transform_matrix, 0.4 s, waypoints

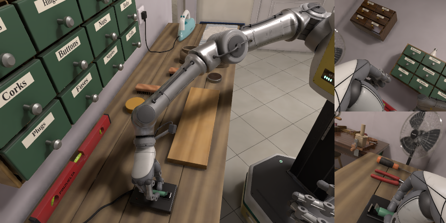R 811 -10 27, -15 31 -94, 67 73 13, 0, tips 18 41 121, 19 62 123, 7 49 69, -11 46 62. L 574 239 249, 22 -96 -18, -92 -14 -37, 104, tips 9 10 133, 25 -112 135, 7 -113 135, -11 -113 131. Camera 898 333 661, -28 -70 -66, -91 41 -6
right matrix: -0.724 0.672 -0.154 0.811 0.611 0.729 0.310 -0.010 0.321 0.130 -0.938 0.027; gripper: 0.000; thumb: 0.018 0.041 0.121; index: 0.019 0.062 0.123; middle: 0.007 0.049 0.069; ring: -0.011 0.046 0.062
left matrix: -0.329 -0.919 0.219 0.574 -0.242 -0.142 -0.960 0.239 0.913 -0.368 -0.176 0.249; gripper: 0.104; thumb: 0.009 0.010 0.133; index: 0.025 -0.112 0.135; middle: 0.007 -0.113 0.135; ring: -0.011 -0.113 0.131

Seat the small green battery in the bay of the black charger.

right matrix: -0.724 0.671 -0.157 0.810 0.610 0.730 0.309 -0.009 0.322 0.128 -0.938 0.025; thumb: 0.018 0.043 0.120; index: 0.019 0.059 0.122; middle: 0.007 0.049 0.068; ring: -0.011 0.047 0.060
left matrix: -0.329 -0.919 0.219 0.576 -0.243 -0.141 -0.960 0.239 0.913 -0.369 -0.177 0.249
